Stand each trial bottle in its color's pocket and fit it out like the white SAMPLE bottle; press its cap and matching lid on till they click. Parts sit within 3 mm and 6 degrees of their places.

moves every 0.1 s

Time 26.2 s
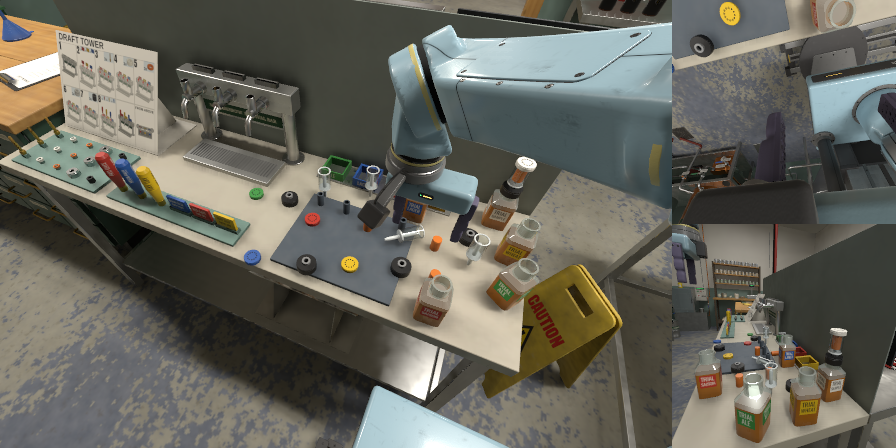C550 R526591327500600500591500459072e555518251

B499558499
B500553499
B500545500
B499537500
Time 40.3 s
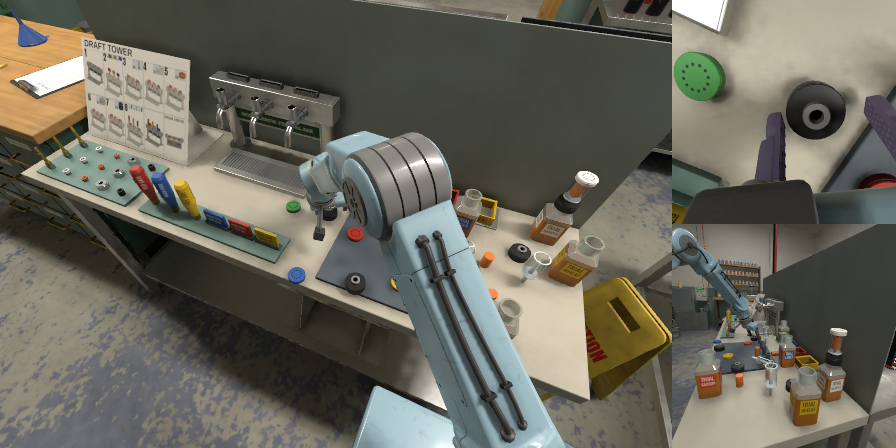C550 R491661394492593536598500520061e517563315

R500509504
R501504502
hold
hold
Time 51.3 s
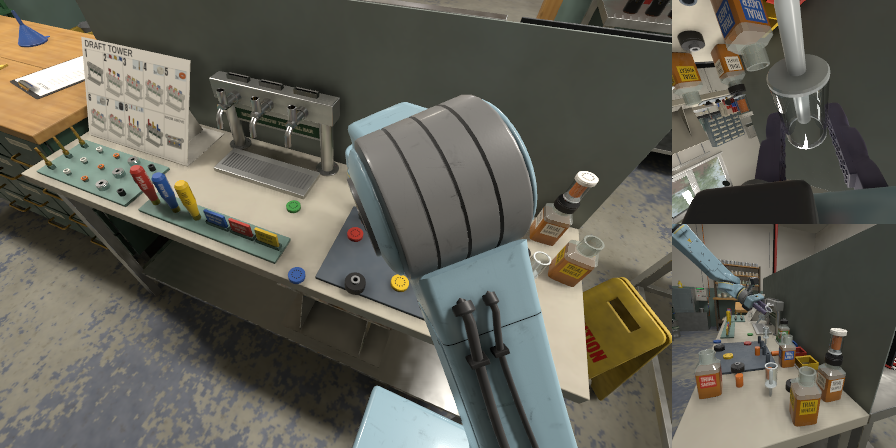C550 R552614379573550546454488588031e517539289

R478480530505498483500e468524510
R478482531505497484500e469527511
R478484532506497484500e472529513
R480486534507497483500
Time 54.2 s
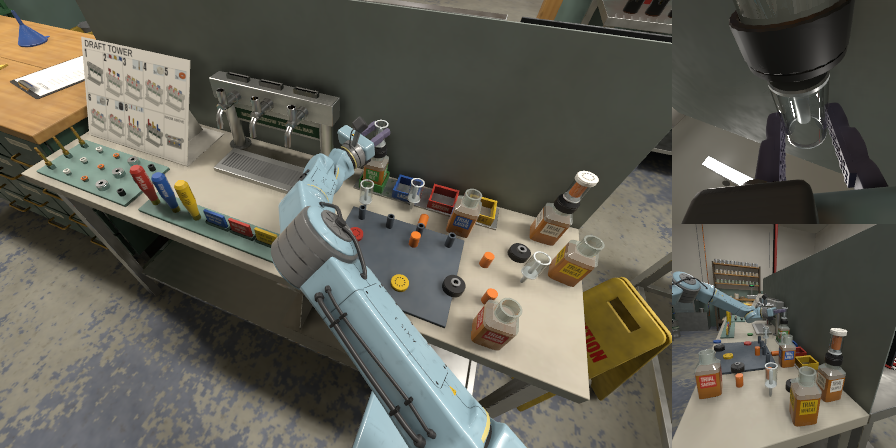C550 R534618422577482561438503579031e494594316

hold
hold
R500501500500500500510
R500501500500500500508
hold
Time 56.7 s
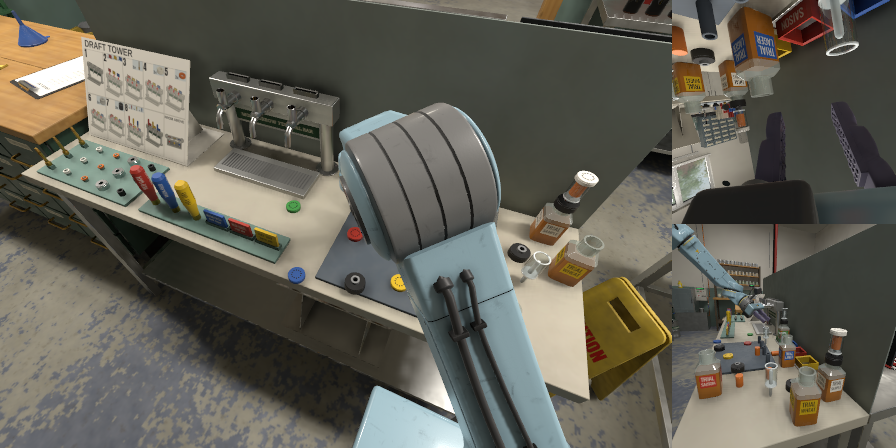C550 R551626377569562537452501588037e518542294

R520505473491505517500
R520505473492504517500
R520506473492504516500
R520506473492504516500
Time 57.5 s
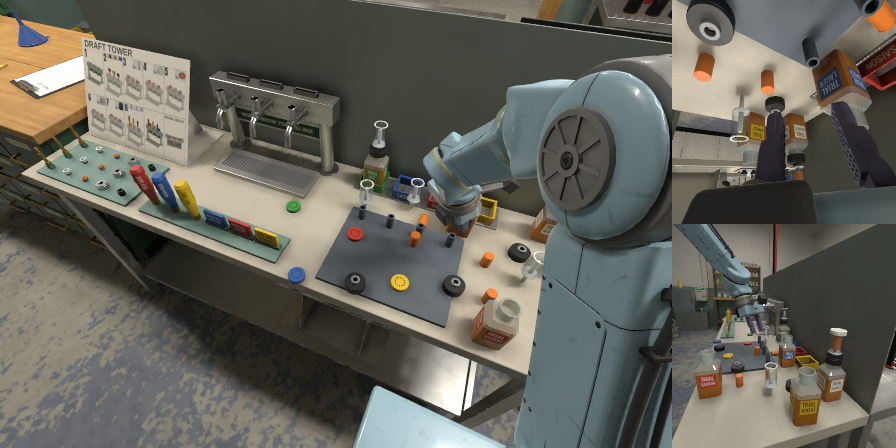C550 R568631354532594513462501593037e549529286

R520508474493504518500
R519509475494504518500
R520510476494504518500
R519511476494504517500
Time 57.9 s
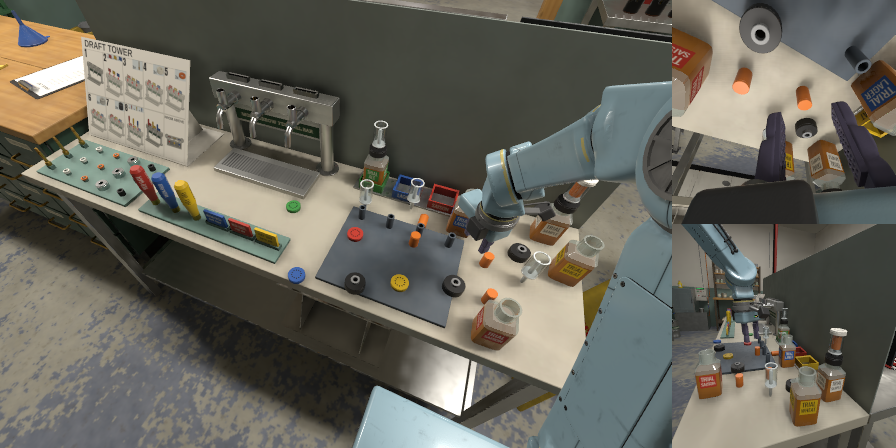C550 R576635343507600503467500595037e562528283

R518513476494504517500
R518515478494504518500
R517517479495503518500
R515519481495503517500
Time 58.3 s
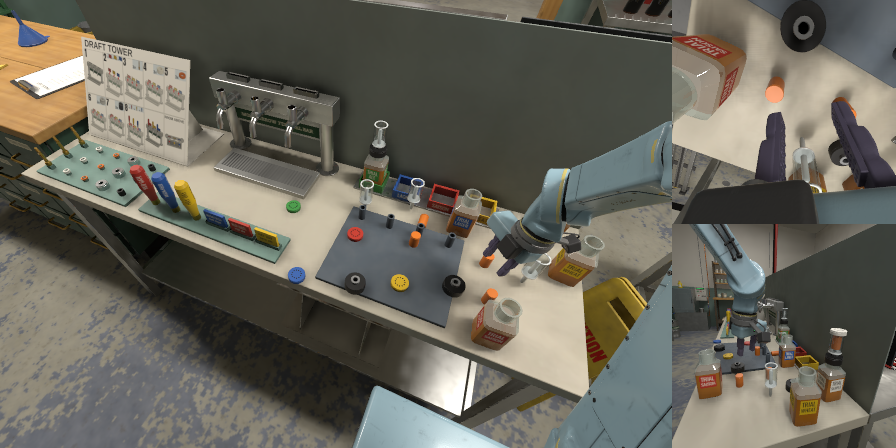C550 R584641333481598495473500596037e576530283

R511522484495504517500
R508523489496503515500
R504521494497502512500
R501513497498502508500e523513505
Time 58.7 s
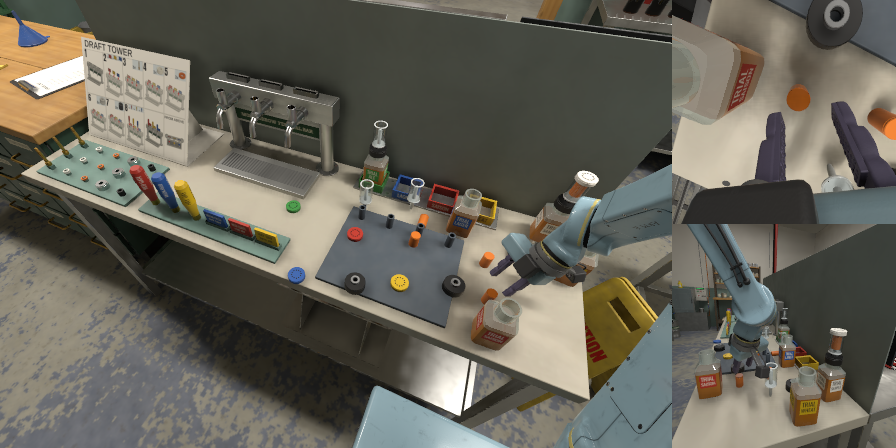C550 R587650328460591490477500597037e590537288

R500505499e513506500
hold
hold
hold
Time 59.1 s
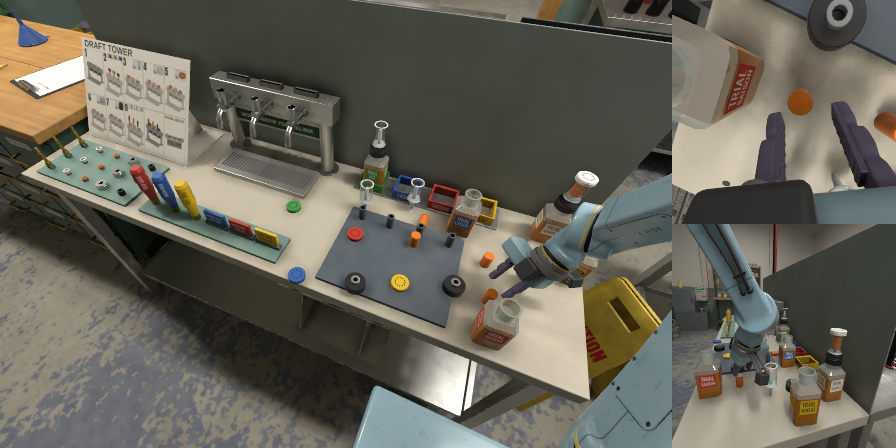C550 R587651328457590490478500598037e594539288

R496506500e505503501
R492512500e510507503
R492513499
R494510499500500500483
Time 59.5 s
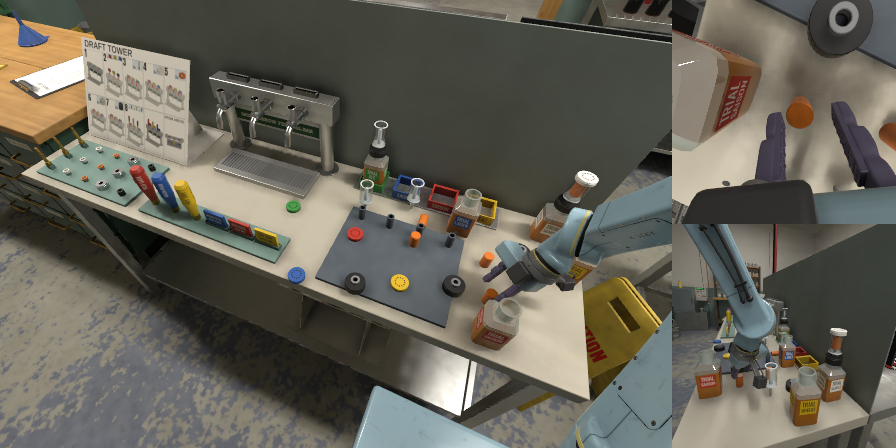C550 R585655327457590490478500598037e596541289

R496506500
R498502502
hold
hold
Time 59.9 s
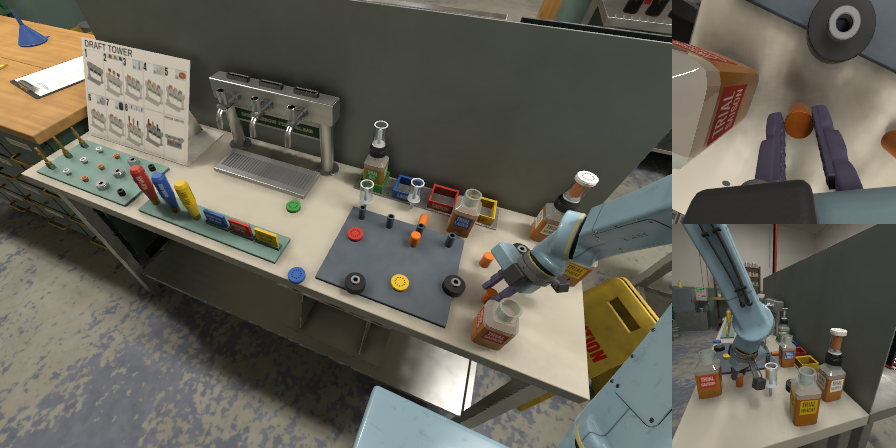C550 R584657328457590490478500598022e597542291

hold
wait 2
R500492500
R500483500500501500500
R497472502500505500500
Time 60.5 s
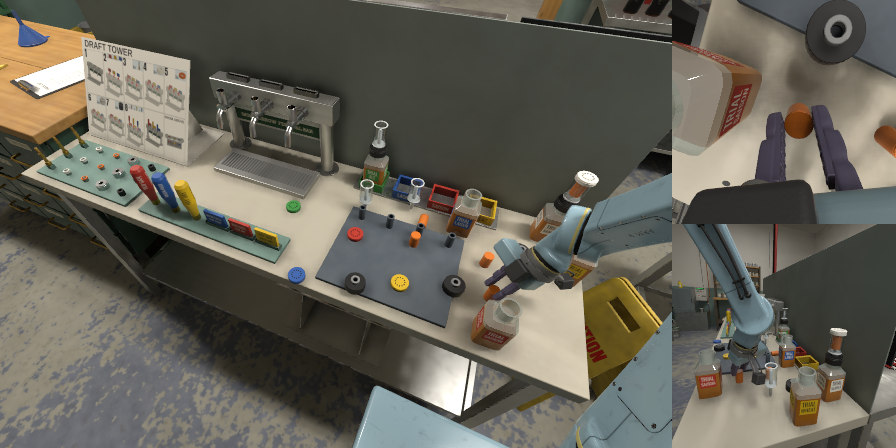C550 R584652328457590491479500598022e595540288

R493465506500510500500
R486461514500513500500
R480461523500515500500
R476465531500516500500
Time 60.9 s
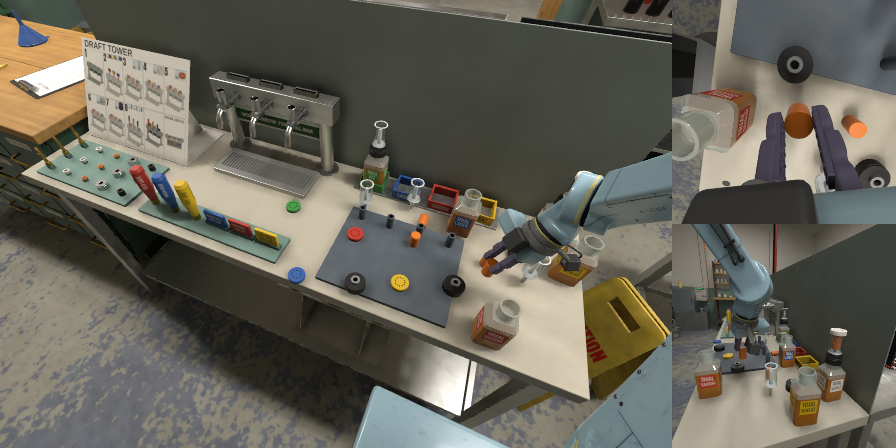C550 R577635336456590500500500600022e586531281

R474468534500516500500
R473472537500516500500
R472474539500516500500
R473476540500516501500
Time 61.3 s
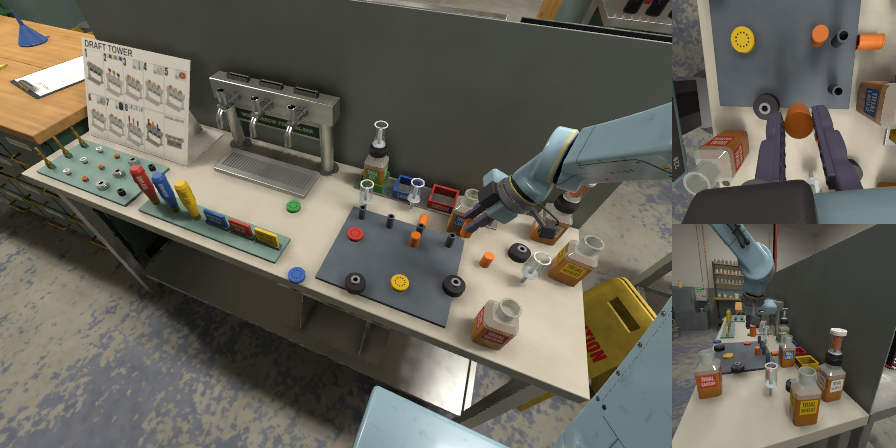C550 R565623352458590510524500597022e577529281

R473478540501516501500
R472480541501516500500
R472481542500516500500
R473482543500516500500
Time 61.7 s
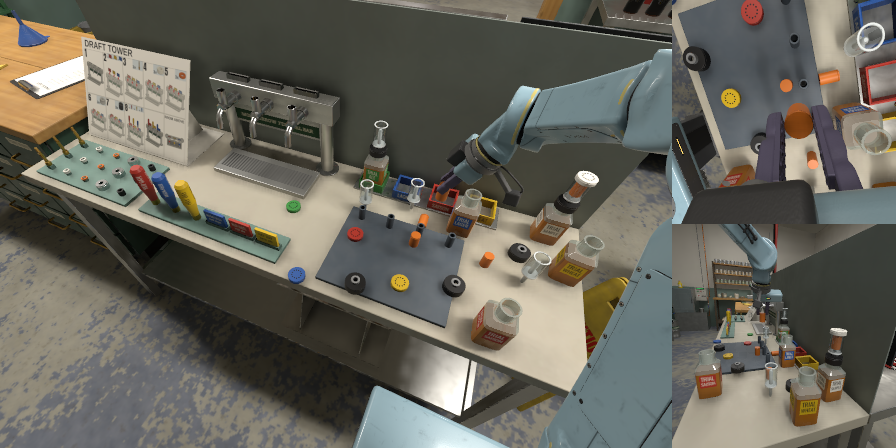C550 R555615368460590519544500590022e570530286

R473483543500516500500
R473485544500516500500e477510521
R474486545501516500500
R474487545501516500500
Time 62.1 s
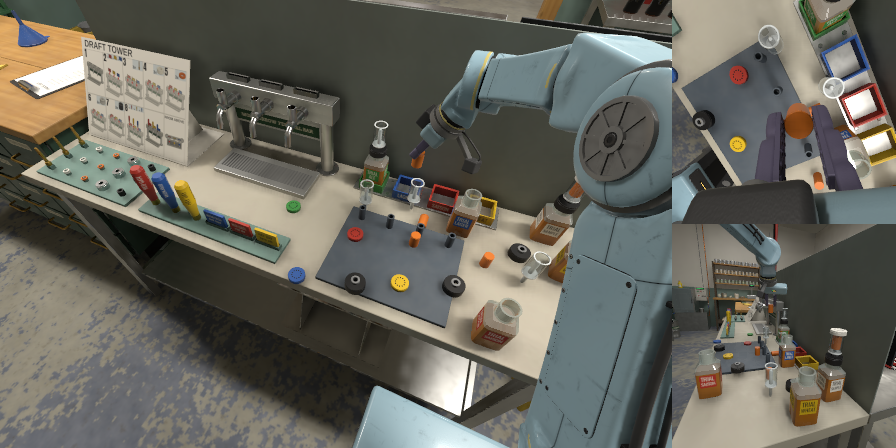C550 R542608389467590529566500575022e561535296

R475488545500516500500
R475490547500516499500
R477492546501516499500
R480495545501516500500
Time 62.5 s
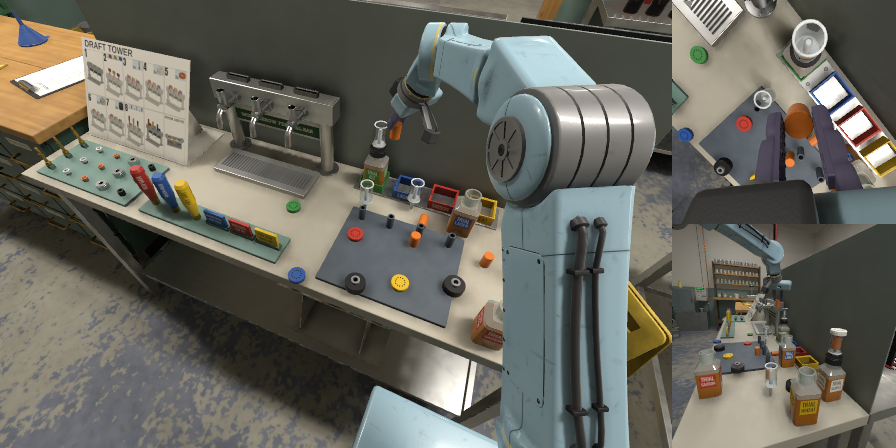C550 R532603409475590536582499557022e550545308

R483497544500515500500
R487501538500512500500
R493504530501509500500
R498503518501506500500
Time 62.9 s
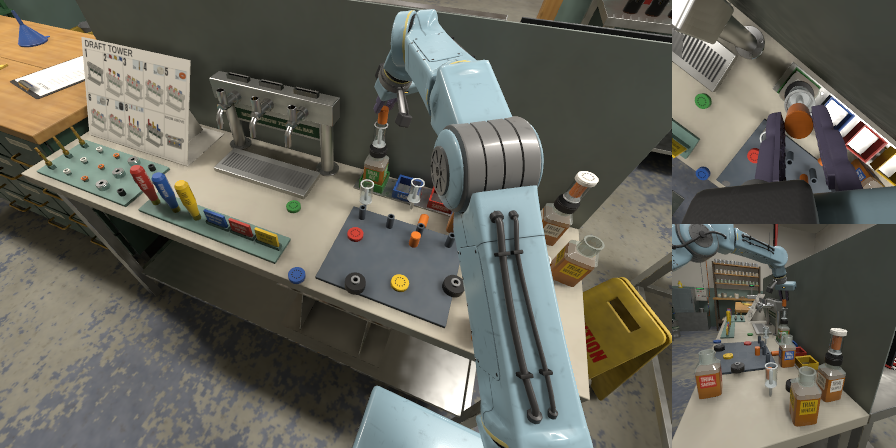C550 R527604423481590540590500544022e543561322

hold
hold
hold
hold
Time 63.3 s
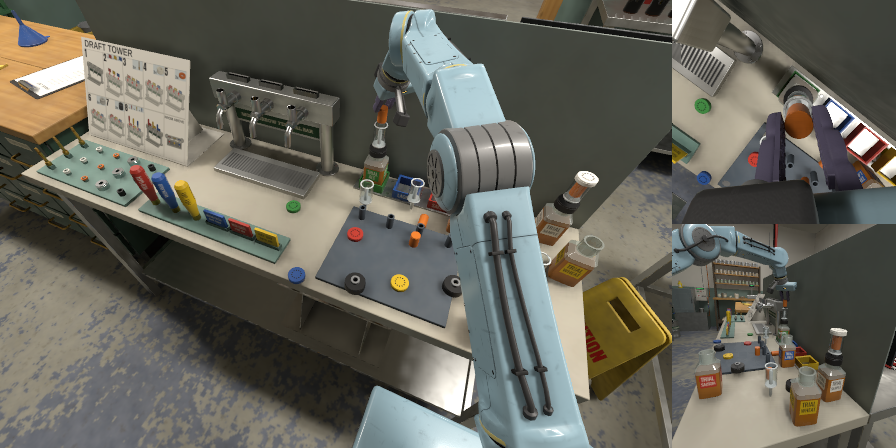C550 R527604425482590540591499542022e543563323

hold
R500503500
R500508500
R500513500
R500515501
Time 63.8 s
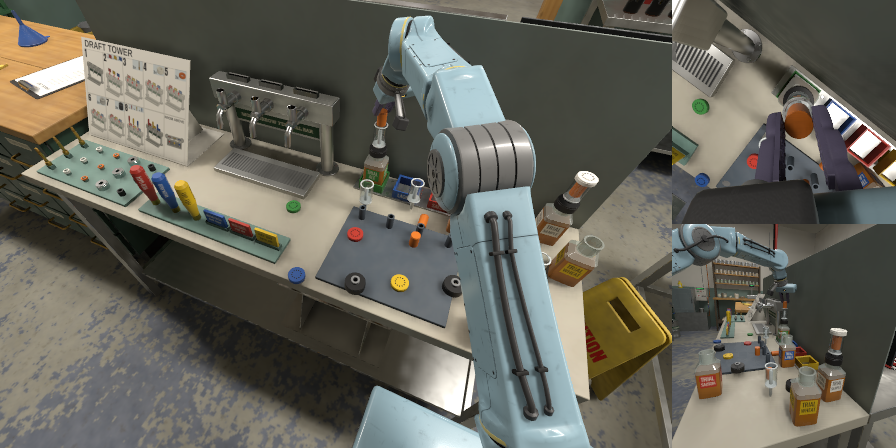C550 R527607425482590540591499542022e543563323

R500517501
R499515500
R499509500
hold
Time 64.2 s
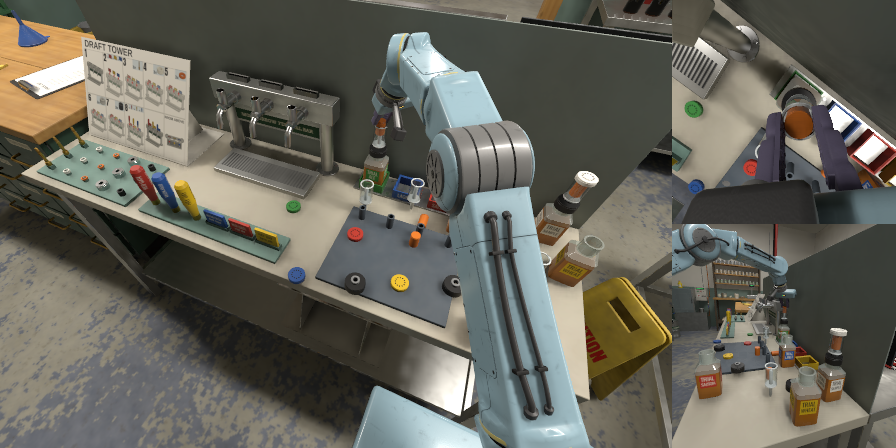C550 R527613425482590540591499542022e543564323

hold
hold
R500500500500500500508
hold
hold
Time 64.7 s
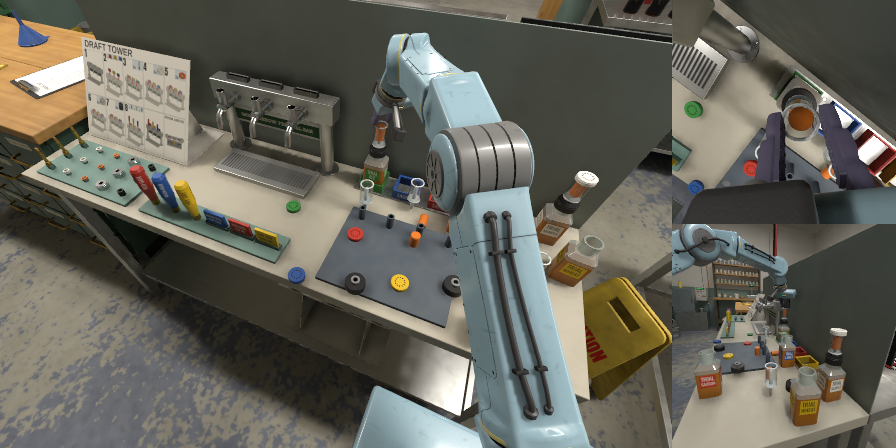C550 R527613425482590540591499542030e543564323

hold
R500496498
R500490494
R504487486499498500508
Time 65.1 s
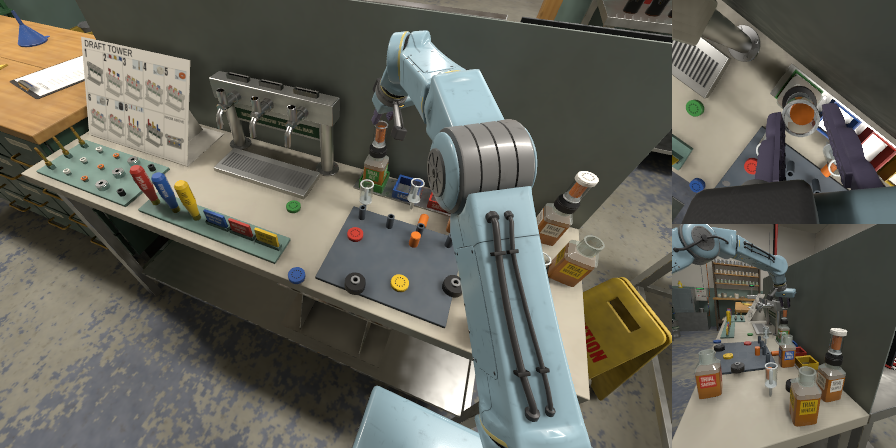C550 R527611424482590540591499542030e543562322

R510489475498496499500
R516494464497495499512
R519499456497494498500
R520503452496493498508
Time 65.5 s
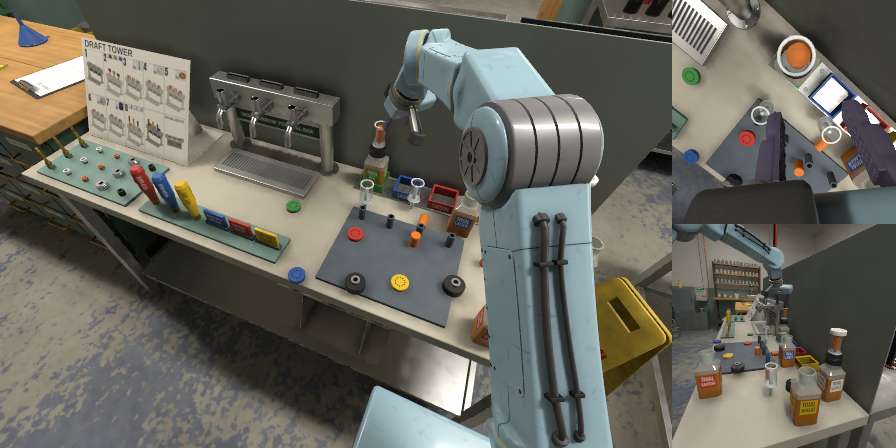C550 R533609410481591536587499549045e547548311

R521505451496493498500
R521506451496493498500e510473468
R521507452496493497500
R520507452496492497500
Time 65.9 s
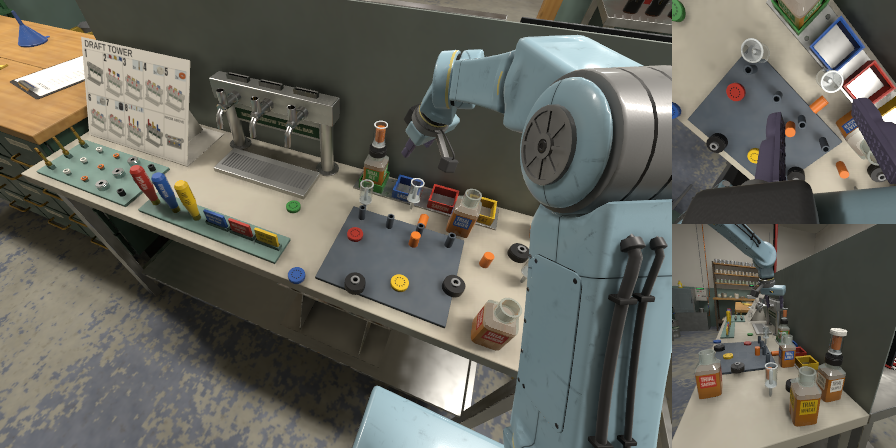C550 R541611391480593530583500556052e552535297

R521508451496492497500
R522508452496493497500
R521509452496493497500
R521509452496493497500
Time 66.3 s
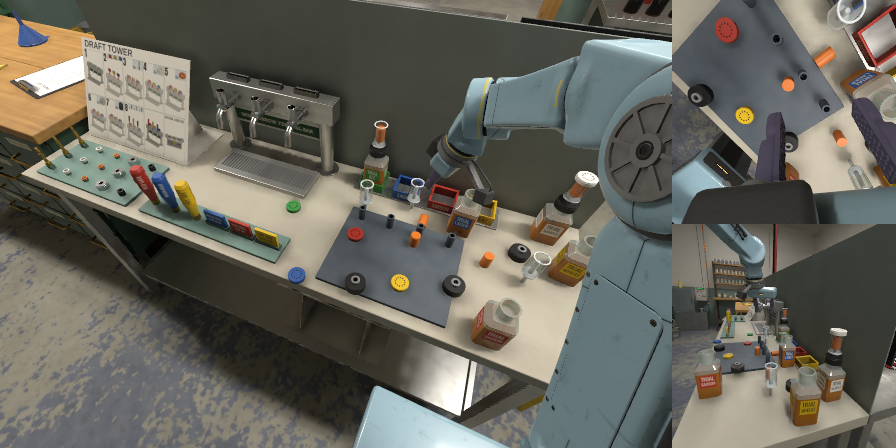C550 R551615367482596522575499566052e557528283

R521509453496493497500
R521510452497492497500
R521510452497492497500
R521510453496493497500
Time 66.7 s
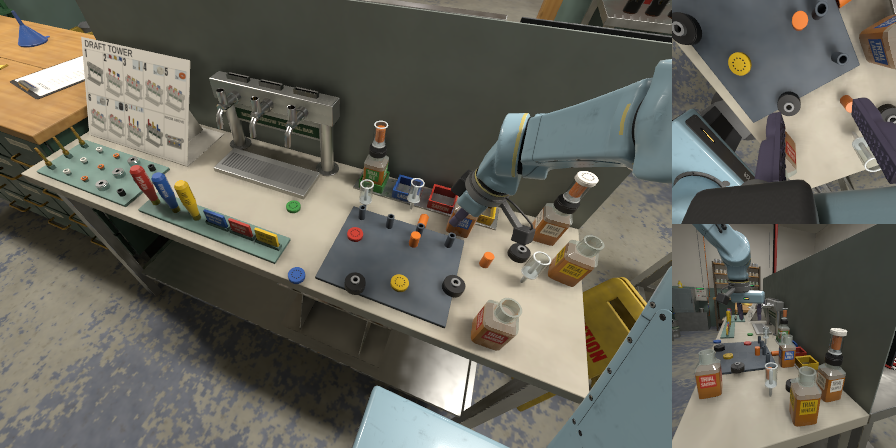C550 R559619346484597516567499574052e560523271

R521511453496493497500
R521512453497493496500
R521512453497493496500
R521514454497493497500
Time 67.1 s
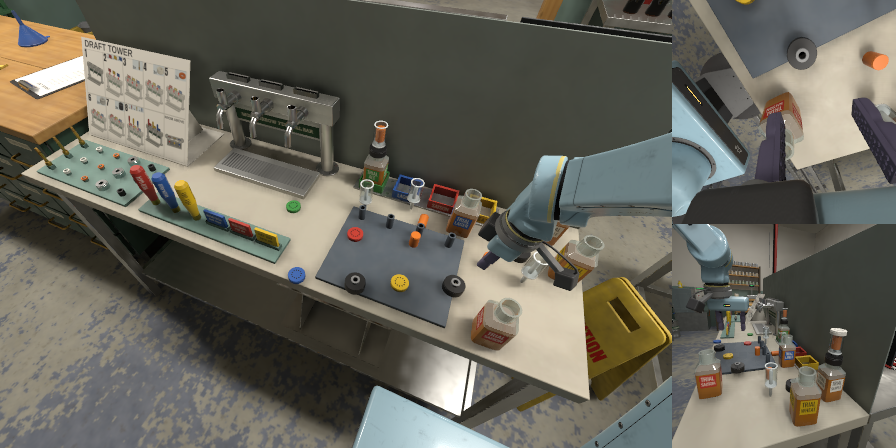C550 R567623328487599510560499580052e561520261

R520515455498493497500
R516515462498494497500
R512514472498495497500
R508511484
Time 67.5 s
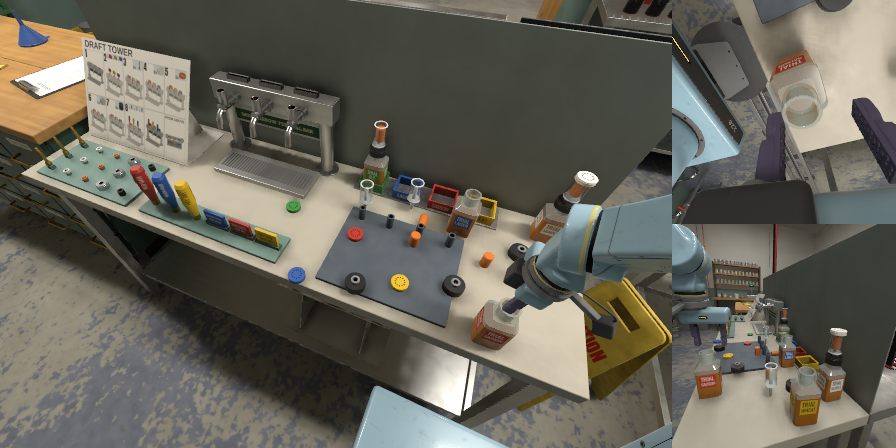C550 R575630310490599506552500585052e561519255

R503505493499499499500
hold
hold
hold
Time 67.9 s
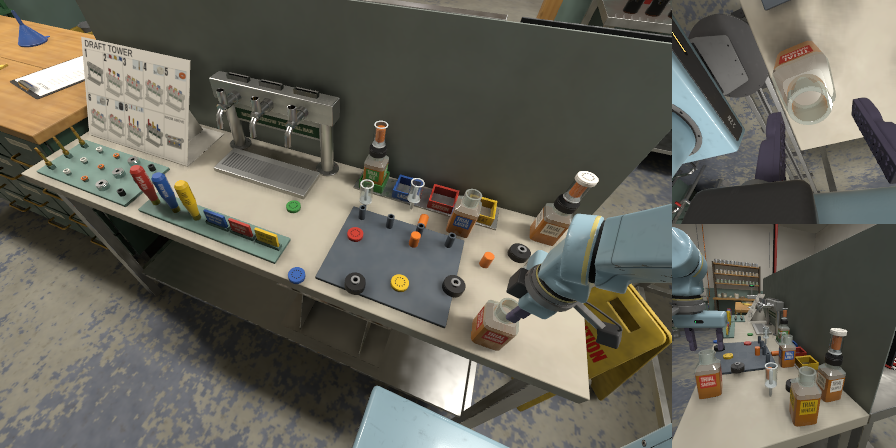C550 R576632307492600505550500586052e561519255

hold
R499510501
R499519502
R499520503
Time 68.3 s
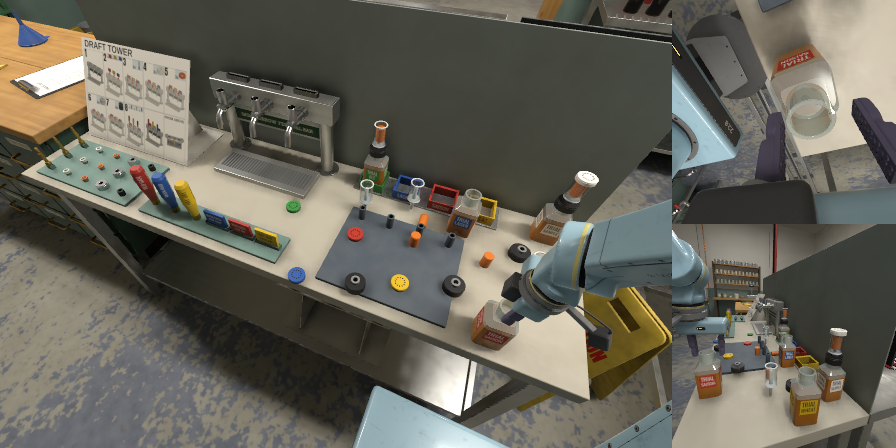C550 R576637308491600505550500586052e562520259

R499515501500500500472
R499509501
R500503502
hold
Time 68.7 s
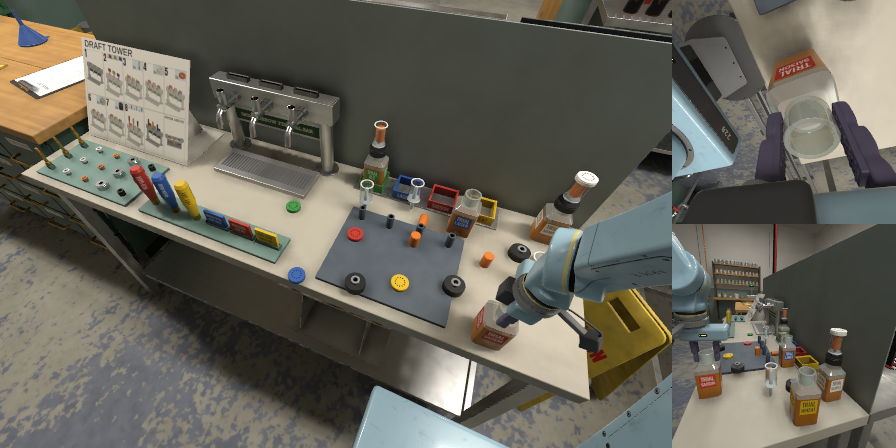C550 R576640309492600505550500586037e564521264

hold
hold
hold
R501491500
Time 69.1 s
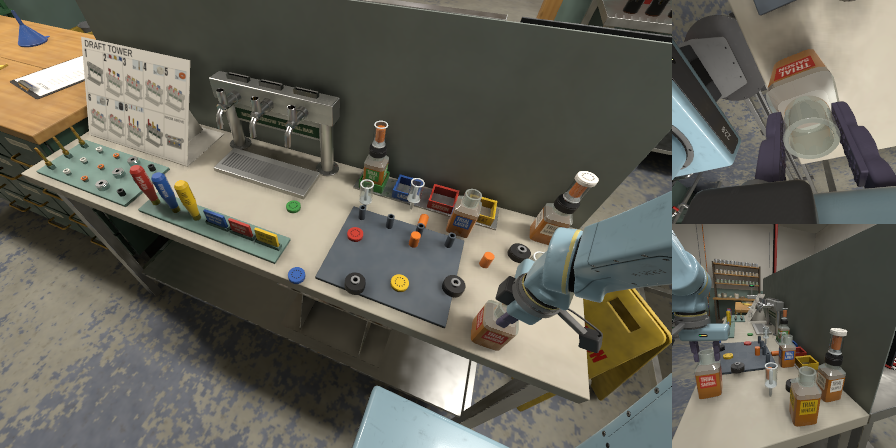C550 R576640308491600504550501586036e564521264

R501482500
R500471502
R499463506
R499457514
